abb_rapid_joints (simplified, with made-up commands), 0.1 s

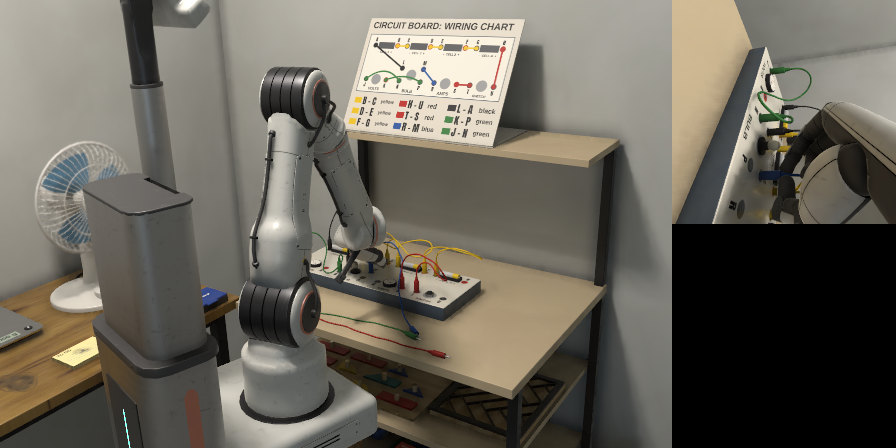R joints -27 10 137 130 40 141, 547 326 812, 71 12 -70, 0 99 16, 0, tips 21 56 153, 27 76 154, 9 62 96, -14 58 85, -30 57 77. Torso joints 380. Camera -537 -967 1519, 56 75 -34, 79 -61 -5
MoveAbsJ [-26.6,10.3,136.6,129.6,39.7,141.5], v10, fine, tool0;
g_MoveTo 0.0;
Set_thumb [21.0,55.6,152.7];
Set_index [26.7,75.6,154.0];
Set_middle [8.9,61.7,95.9];
Set_ring [-14.0,57.6,85.2];
Set_little [-29.9,56.9,77.1];
Set_torso [380.1];

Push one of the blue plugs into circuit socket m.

MoveAbsJ [-26.6,11.6,136.9,130.5,40.8,139.6], v80, fine, tool0;
Set_thumb [27.0,73.6,143.8];
Set_index [30.0,60.4,144.5];
Set_middle [8.9,61.7,91.9];
Set_ring [-14.0,58.6,81.2];
Set_little [-30.0,57.7,74.8];
